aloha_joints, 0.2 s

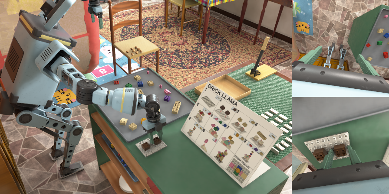R joints 67 94 -48 59 90 -75 -122, 329 -820 27, 0 -19 -98, 100 1 0, 43. L joints 156 14 -86 89 123 -101 79, 432 17 317, 0 0 -100, 0 -100 0, 110. Torso joints 331. Base. Camera -223 -1574 1036, 43 66 -62, 84 -55 0
[2.721, 0.248, -1.509, 1.548, 2.147, -1.771, 1.379, 1.00, 1.178, 1.638, -0.835, 1.037, 1.566, -1.304, -2.133, 0.39, 0.331, 0.000, 0.000, 0.000]

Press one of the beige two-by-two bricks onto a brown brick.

[2.721, 0.249, -1.509, 1.550, 2.147, -1.770, 1.379, 1.00, 1.185, 1.648, -0.818, 1.045, 1.559, -1.328, -2.133, 0.39, 0.331, 0.000, 0.000, 0.000]
